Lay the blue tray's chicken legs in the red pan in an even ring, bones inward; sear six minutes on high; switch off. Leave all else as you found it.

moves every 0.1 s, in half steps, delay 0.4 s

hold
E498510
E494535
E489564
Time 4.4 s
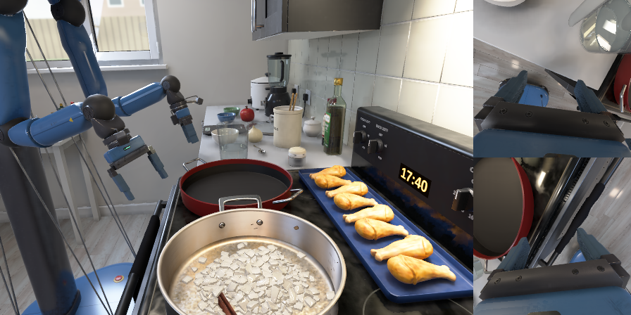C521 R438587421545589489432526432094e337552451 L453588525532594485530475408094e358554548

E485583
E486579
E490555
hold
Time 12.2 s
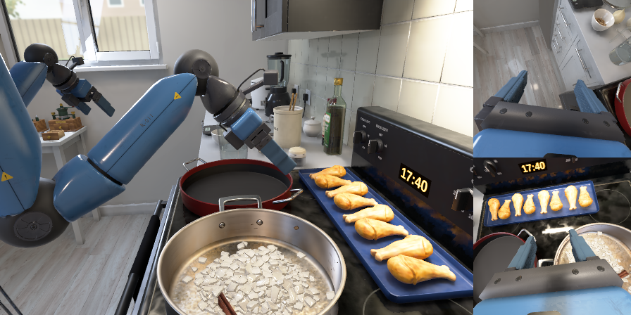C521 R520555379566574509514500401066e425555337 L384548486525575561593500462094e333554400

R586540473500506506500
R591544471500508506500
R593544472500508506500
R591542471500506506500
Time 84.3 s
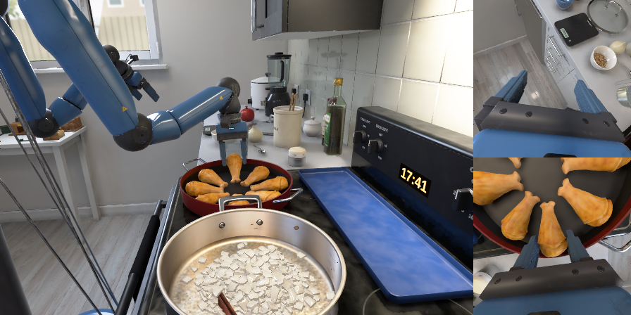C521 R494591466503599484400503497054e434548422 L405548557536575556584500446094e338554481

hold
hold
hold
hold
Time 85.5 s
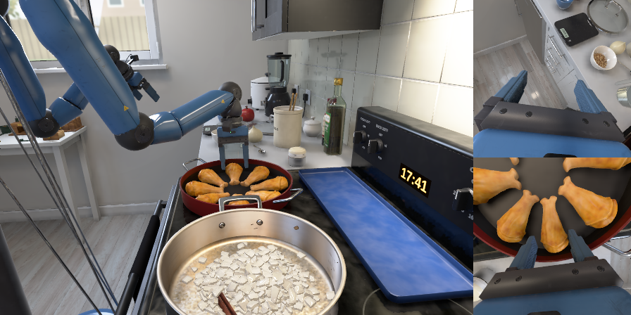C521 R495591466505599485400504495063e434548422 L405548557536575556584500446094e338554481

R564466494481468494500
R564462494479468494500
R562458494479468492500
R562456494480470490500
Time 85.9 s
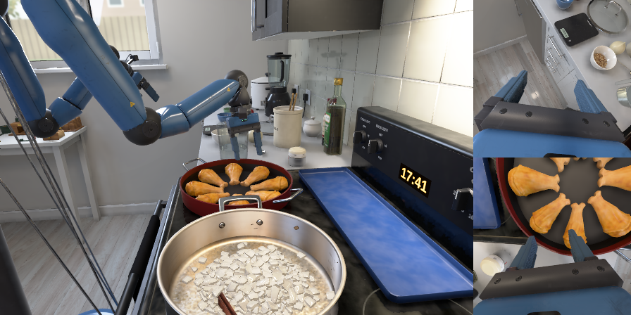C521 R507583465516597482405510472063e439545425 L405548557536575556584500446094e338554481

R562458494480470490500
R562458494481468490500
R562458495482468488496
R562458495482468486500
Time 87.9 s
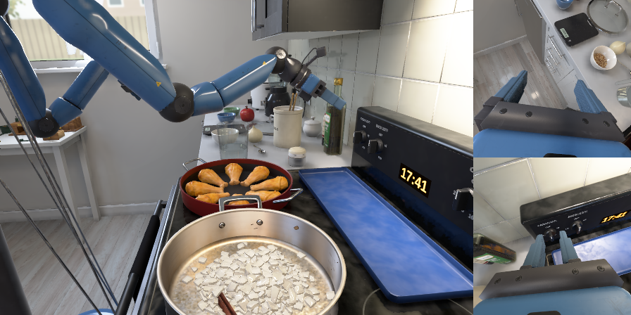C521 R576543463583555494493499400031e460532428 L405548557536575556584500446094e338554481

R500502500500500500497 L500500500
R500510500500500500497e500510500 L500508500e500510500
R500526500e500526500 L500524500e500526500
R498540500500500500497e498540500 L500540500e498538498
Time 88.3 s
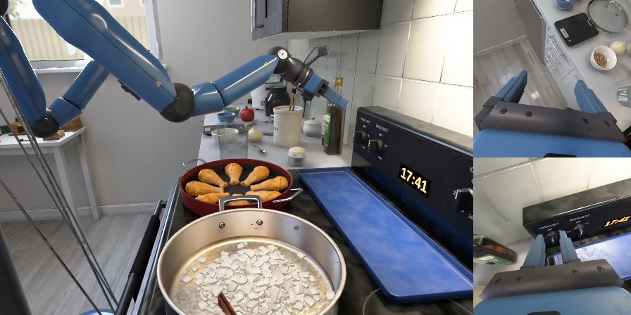C521 R576543463584554495495499400031e460532428 L405548557536575556584500446094e338554481

R500548500e498544500 L500550500e495542495
R500548500e498544500 L500550500e495542495
R500542500e500542500 L500542500e498540500
R500538500e500540500 L500538500e500540500
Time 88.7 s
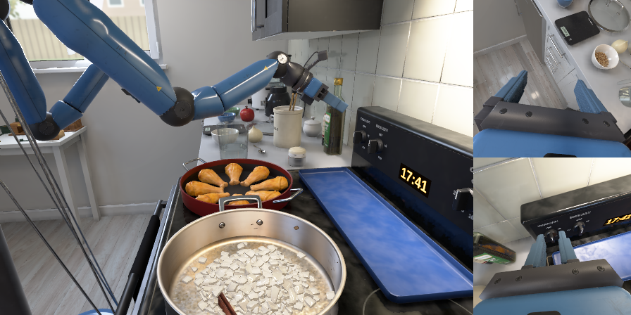C521 R576547463584554495495499400028e460535428 L405552557536575556584500446094e338557481

R500536500e500540500 L500536500e502540502
R498526500e502538500 L498526500e507540507
hold
R500500500 L500500500
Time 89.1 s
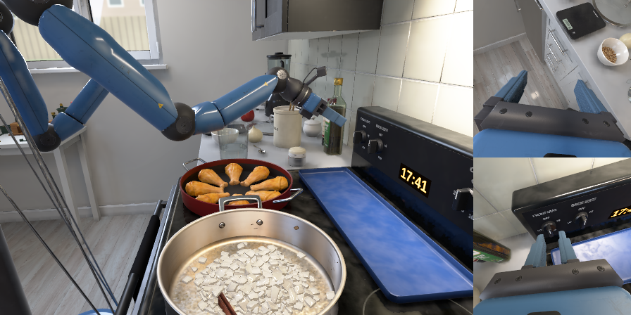C521 R576557463584554495495499400028e460544428 L405562557536575556584500446094e337566480

hold
hold
hold
R514510501500492500500
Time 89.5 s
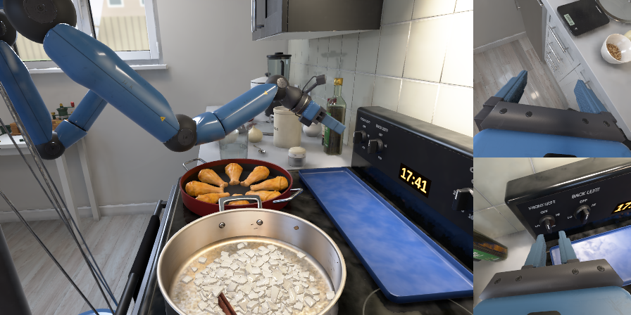C521 R576562463584554496495499400028e460552428 L405567557536575556584500446094e338573481

R528522503500486500500
R532524504502486500500
R530522504502490500500
R528518501500494500500
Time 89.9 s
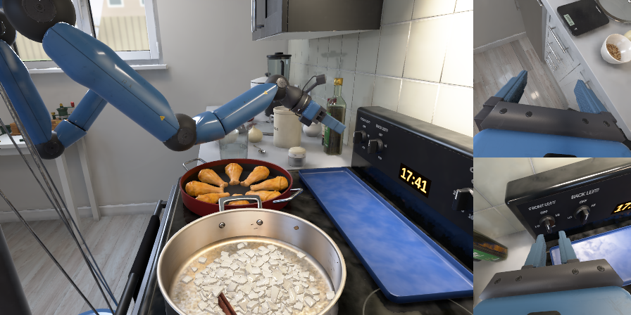C521 R577562463584554496496500400028e460551428 L405567557536575556584500446094e338573481

R526516503
R524516503
R522514502
R512508500
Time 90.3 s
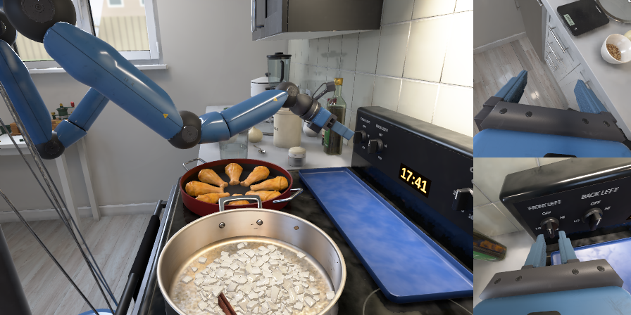C521 R584567464584555504505500400028e463549426 L405567557536575556584500446094e338573481

R504502499
hold
R498498500500500500472
hold
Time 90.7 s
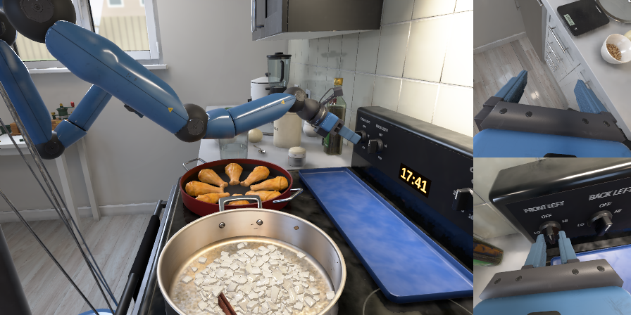C521 R589571464584555504505500400028e467545427 L405567557536575556584500446094e338573481

hold
hold
hold
hold
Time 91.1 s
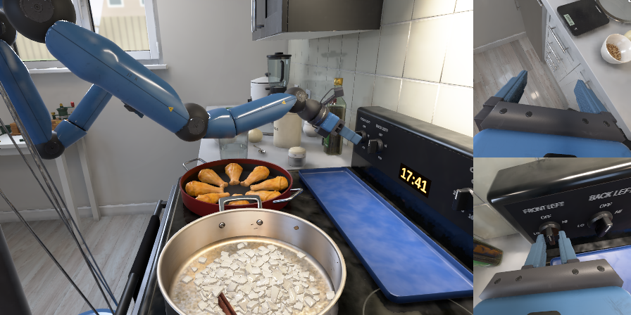C521 R589571464584555504505500400028e468545427 L405567557536575556584500446094e338573481

R500500498504500499500
R500500498512500500500
R500500500522500500500
R500500500530500502500
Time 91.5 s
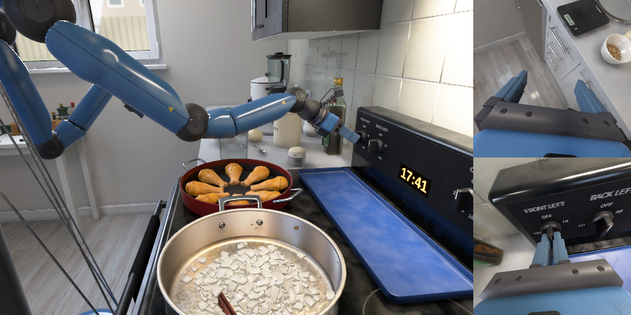C521 R589571464584555505506500400011e468545427 L405567557536575556584500446094e338573481

R500500500534502502500
R500500500534502502500
R500500500535502500500
R500498500536502501500
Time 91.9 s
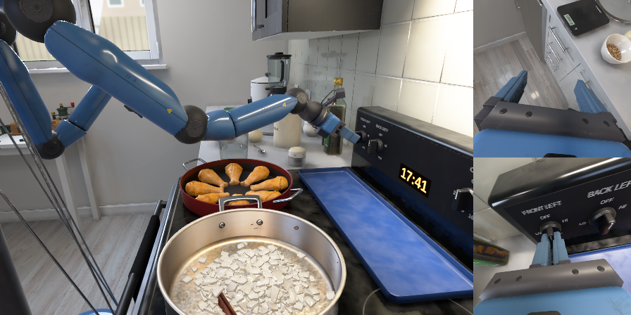C521 R589571465583554512506512401011e467546426 L405567557536575556584500446094e338573481

R500498500536502501500
R500498500535502500500
R500498500535502500500
R500498500536502501500
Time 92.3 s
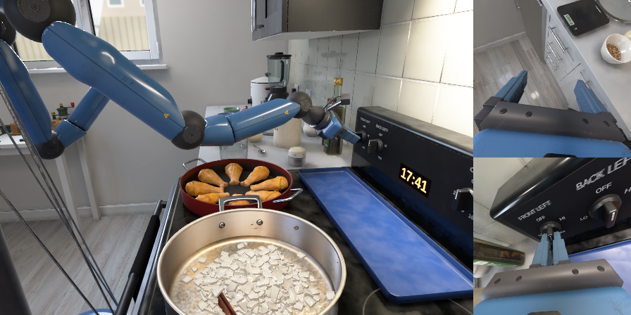C521 R589571465582551526506537407011e466548422 L405567557536575556584500446094e338573481

R500498502536502501500
R500498502535502500500
R500498500534502502500
R500498500534502502500 L500500500
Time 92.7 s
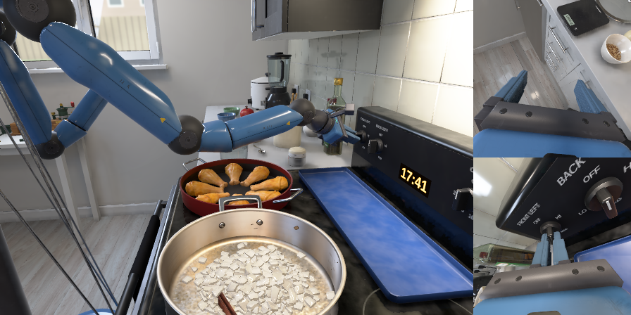C521 R589570465581543538505561421011e465551418 L405567557536575556584500446094e338573481

R500498500534502502500
R500498502534502502500
R500498500532502502500
R500498500526502501500
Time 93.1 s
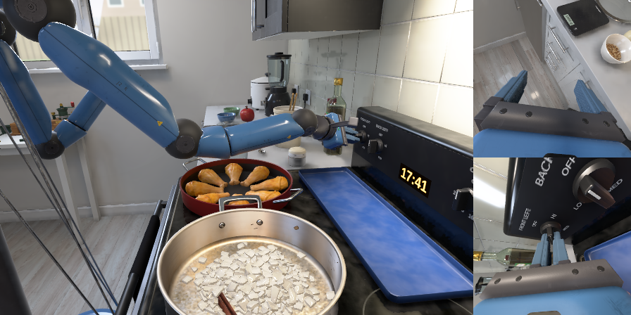C521 R589570466581533549504580440011e465552415 L405567557536575556584500446094e338573481

R500498500516502501500
hold
hold
R500498500500502500518
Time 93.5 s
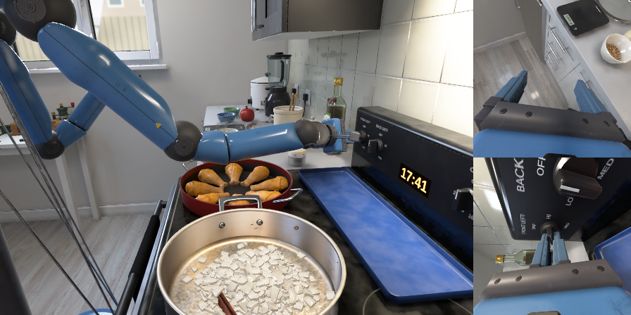C521 R589570466580521556502592462011e464553413 L405567556536575556584500446094e338573481

hold
hold
hold
hold
hold
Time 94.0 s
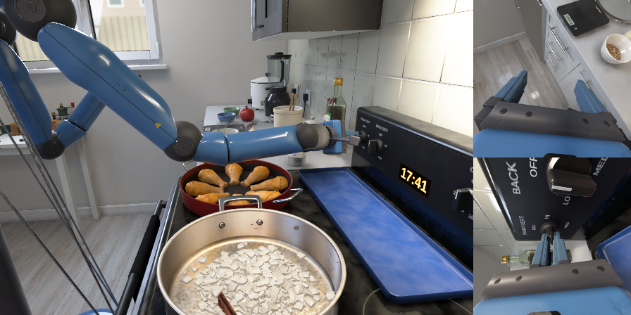C521 R589570466580519556502594466011e464553413 L405567557536575556584500446094e338573481

R498500498
R484496487
R466492475498500500500
R455490461492502500500
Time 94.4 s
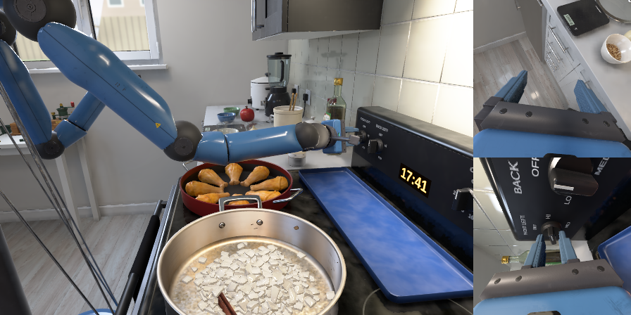C521 R589569466581519556502594466029e464553413 L405567557536575556584500446094e338573481

R449488450486502499500
R445490437477504502500
R443492426467506502500
R442492422465506503500
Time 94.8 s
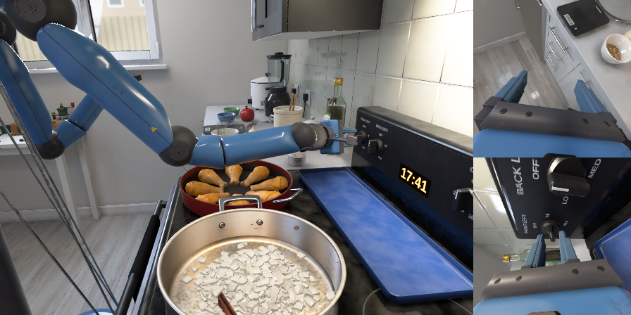C521 R585569463581519556502594465029e460556411 L405567557536575556584500446094e338573481

R442492420464506505500
R442492422464506507500
R442492422464506507500
R442492422466508510500
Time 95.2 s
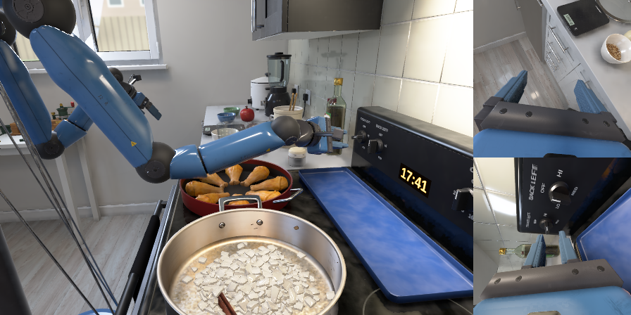C521 R573567450582529549499586449029e448564406 L405567557536575556584500446094e338573481

R442492420465508512500
R442492420465508512500
R440492419465508512500
R440492421467508514500
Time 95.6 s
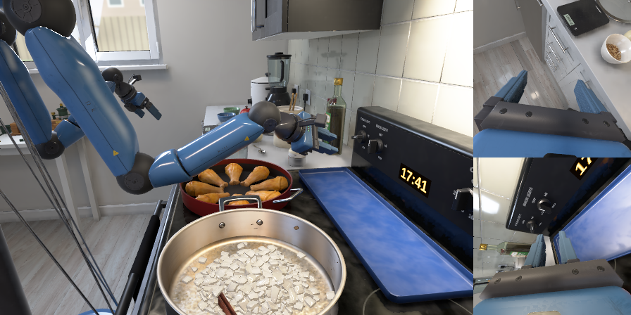C521 R560565432583544535493570429029e438569402 L405567557536575556584500446094e338573481

R442492422466508516500
R442492420466510516500
R440492421468510518500
R440490421468510518500
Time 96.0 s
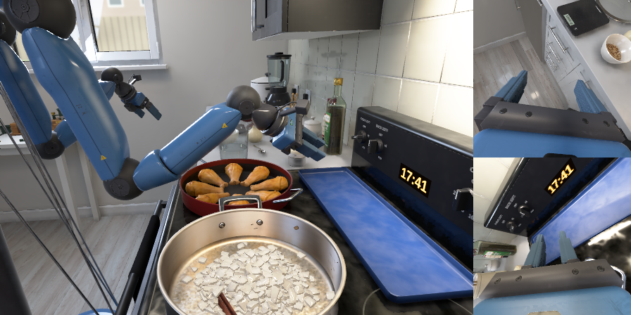C521 R547563414580558516482548414029e432571400 L405567557536575556584500446094e338573481

R443490424470510519500
R451492436475510516500
R465494451481506513500
R481498474488502508500
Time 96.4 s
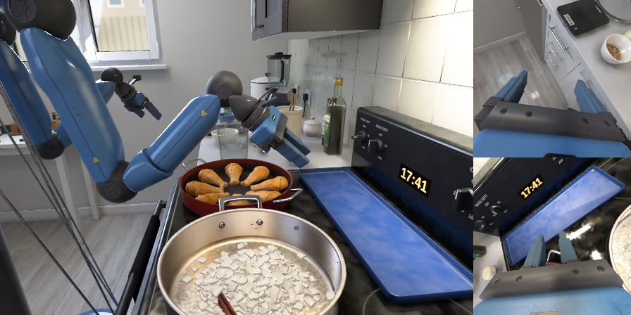C521 R533561397573568495471523407029e429572399 L405567557536575556584500446094e338573481

R495498493495502503500
R500500500
hold
hold
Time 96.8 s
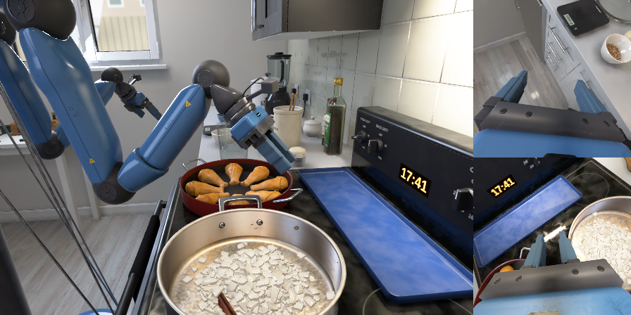C521 R522559383564573477464503407029e428572398 L405567557536575556584500446094e338573481

hold
R502500500
hold
hold
hold
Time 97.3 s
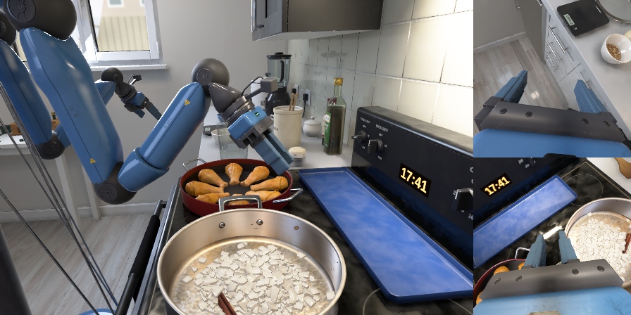C521 R522559382563574475463500407029e428572398 L405567557536575556584500446094e338573481

hold
hold
hold
hold
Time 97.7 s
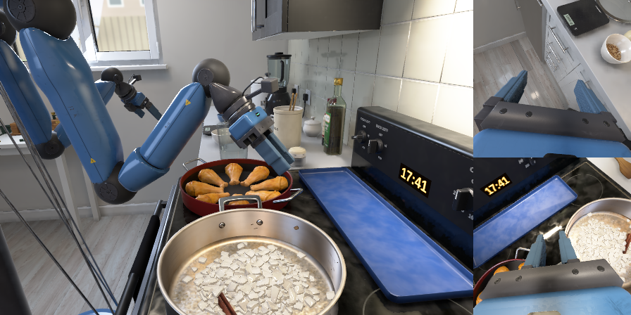C521 R522559382563574475463500407029e428572398 L405567557536575556584500446094e338573481

hold
hold
hold
hold
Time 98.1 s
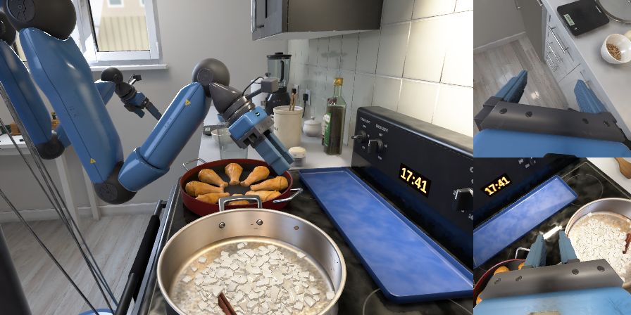C521 R522559382563574475463500407029e428572398 L405567557536575556584500446094e338573481

hold
hold
hold
hold
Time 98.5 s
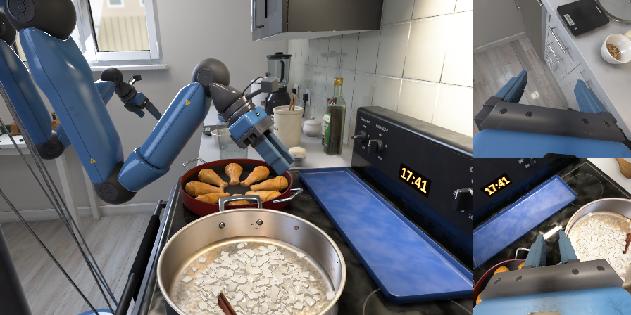C521 R522559382563574475463500407029e428572398 L405567557536575556584500446094e338573481

hold
hold
hold
hold
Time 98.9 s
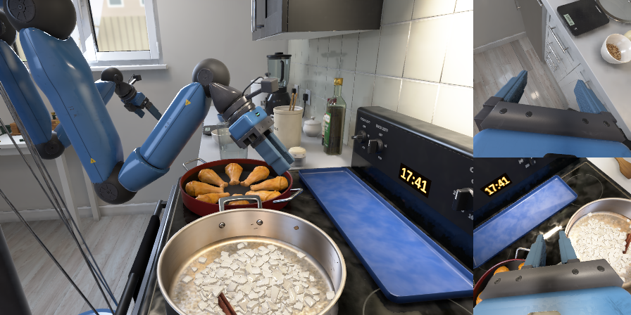C521 R522559382563574475463500407029e428572398 L405567557536575556584500446094e338573481

hold
hold
hold
hold
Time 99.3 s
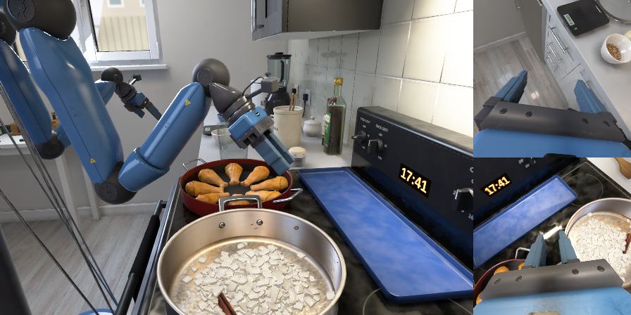C521 R522559382563574475463500407029e428572398 L405567557536575556584500446094e338573481

hold
hold
hold
hold
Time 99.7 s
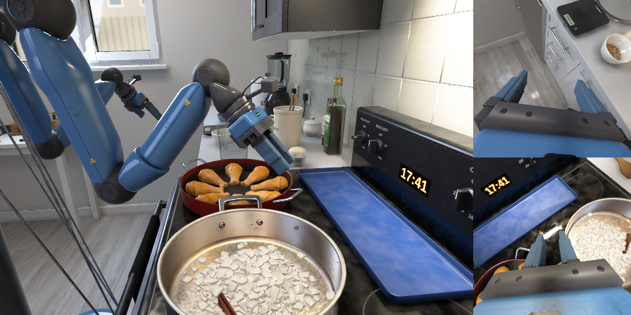C521 R522559382563574475463500407029e428572398 L405567557536575556584500446094e338573481

hold
hold
hold
hold
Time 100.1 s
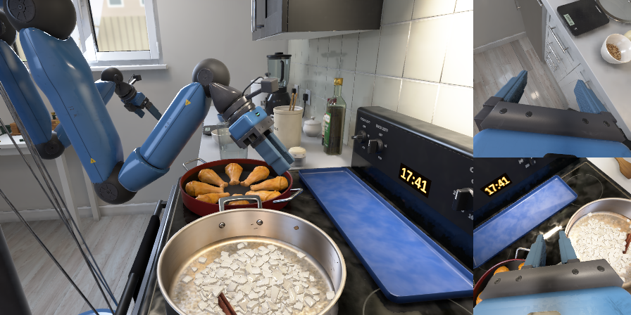C521 R522559382563574475463500407029e428572398 L405567557536575556584500446094e338573481

hold
hold
hold
hold
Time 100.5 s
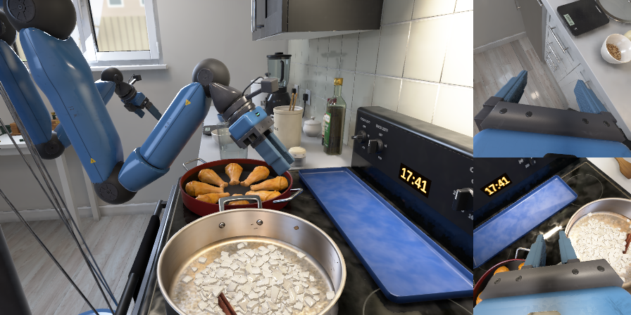C521 R522559382563574475463500407029e428572398 L405567557536575556584500446094e338573481

hold
hold
hold
hold
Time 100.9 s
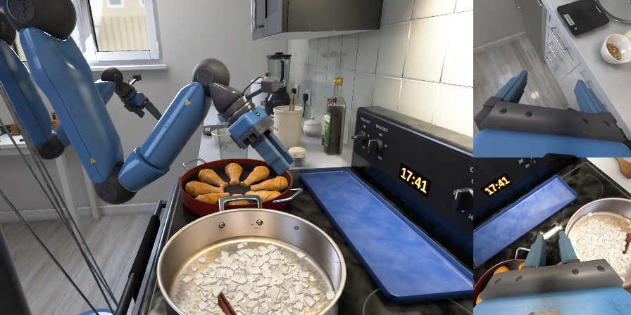C521 R522559382563574475463500407029e428572398 L405567557536575556584500446094e338573481

hold
hold
hold
hold
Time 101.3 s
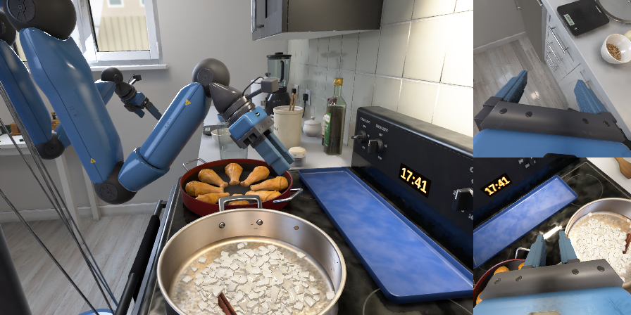C521 R522559382563574475463500407029e428572398 L405567557536575556584500446094e338573481

hold
hold
hold
hold
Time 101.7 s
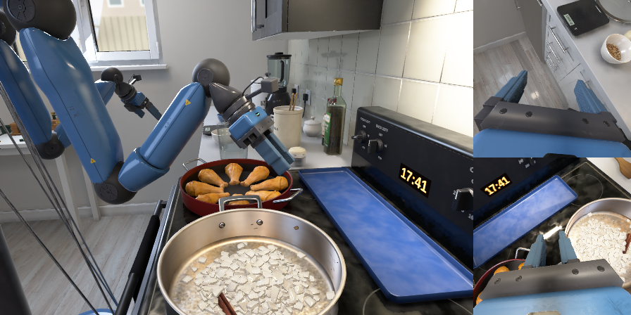C521 R522559382563574475463500407029e428572398 L405567557536575556584500446094e338573481

hold
hold
hold
hold
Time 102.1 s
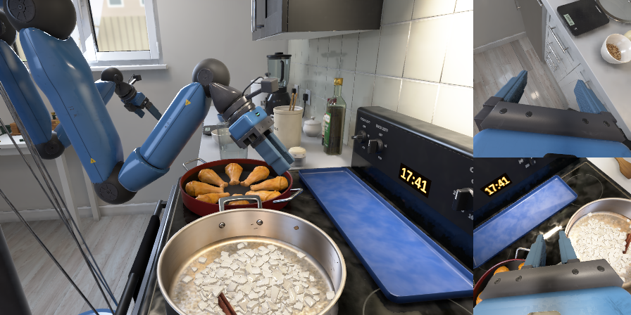C521 R522559382563574475463500407029e428572398 L405567557536575556584500446094e338573481

hold
hold
hold
hold
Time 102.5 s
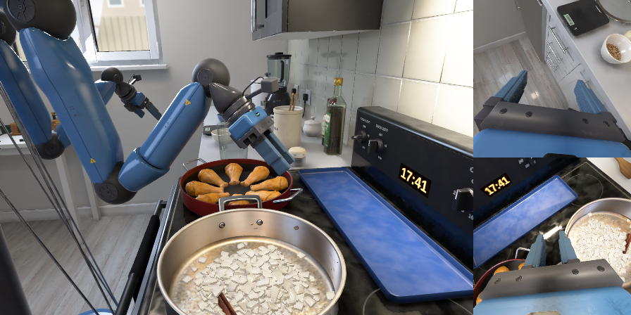C521 R522559382563574475463500407029e428572398 L405567557536575556584500446094e338573481

hold
hold
hold
hold
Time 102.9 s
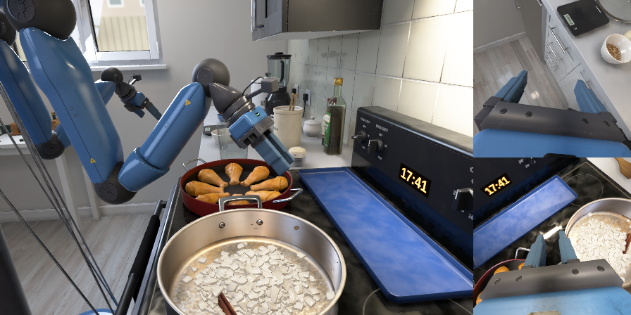C521 R522559382563574475463500407029e428572398 L405567557536575556584500446094e338573481

hold
hold
hold
hold
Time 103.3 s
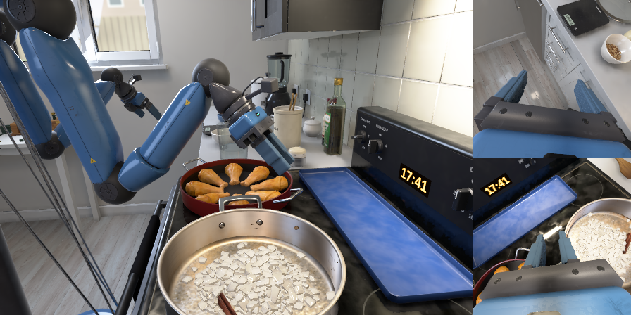C521 R522559382563574475463500407029e428572398 L405567557536575556584500446094e338573481

hold
hold
hold
hold
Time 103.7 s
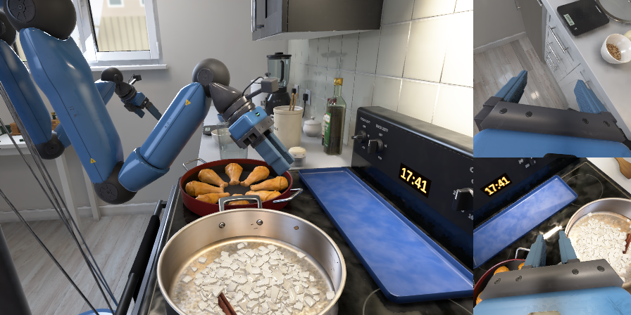C521 R522559382563574475463500407029e428572398 L405567557536575556584500446094e338573481

hold
hold
hold
hold
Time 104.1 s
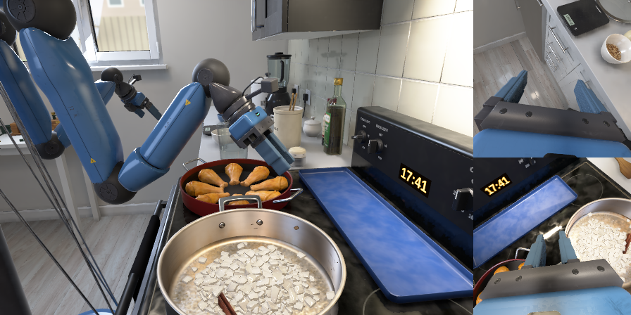C521 R522559382563574475463500407029e428572398 L405567557536575556584500446094e338573481

hold
hold
hold
hold
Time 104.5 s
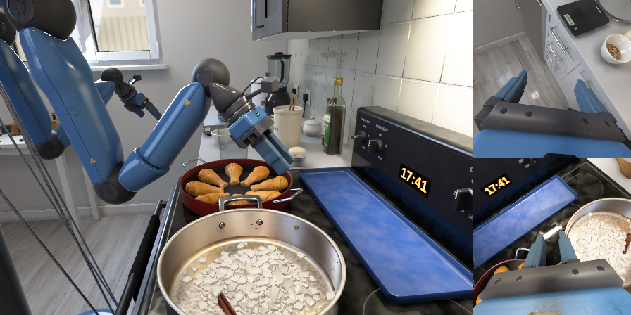C521 R522559382563574475463500407029e428572398 L405567557536575556584500446094e338573481

hold
hold
hold
hold
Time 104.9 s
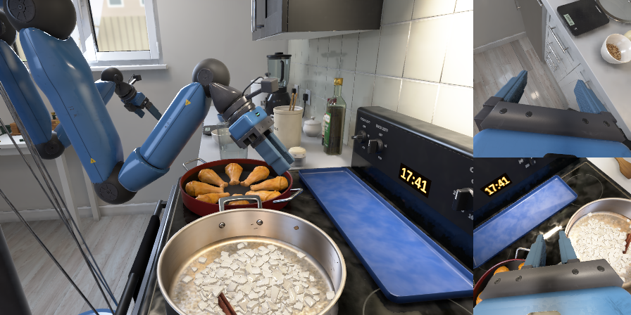C521 R522559382563574475463500407029e428572398 L405567557536575556584500446094e338573481

hold
hold
hold
hold
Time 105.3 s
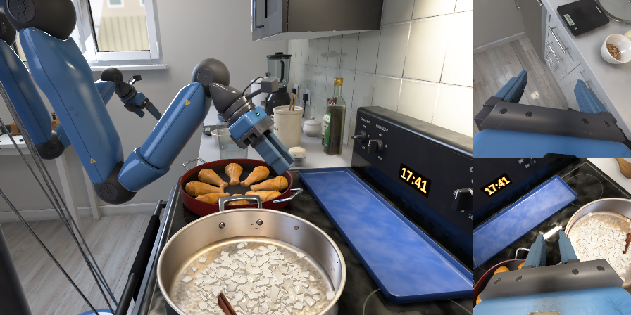C521 R522559382563574475463500407029e428572398 L405567557536575556584500446094e338573481

hold
hold
hold
hold
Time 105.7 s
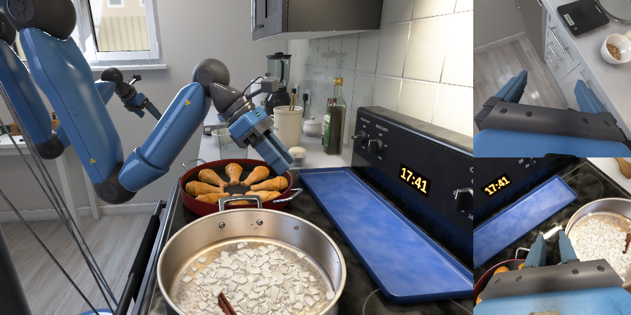C521 R522559382563574475463500407029e428572398 L405567557536575556584500446094e338573481

hold
hold
hold
hold
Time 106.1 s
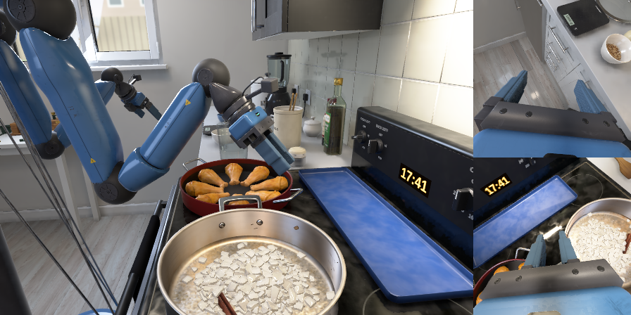C521 R522559382563574475463500407029e428572398 L405567557536575556584500446094e338573481

hold
hold
hold
hold
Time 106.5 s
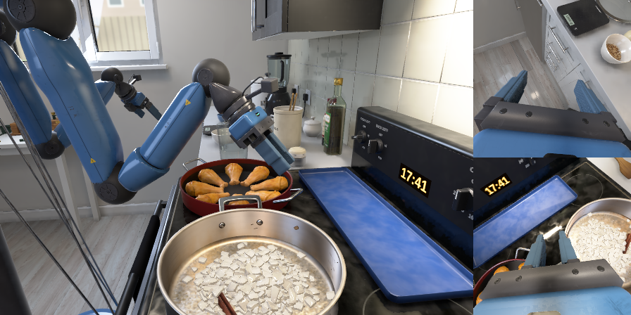C521 R522559382563574475463500407029e428572398 L405567557536575556584500446094e338573481

hold
hold
hold
hold
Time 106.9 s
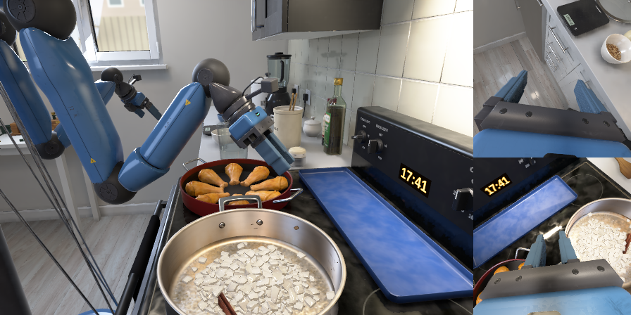C521 R522559382563574475463500407029e428572398 L405567557536575556584500446094e338573481

hold
hold
hold
hold
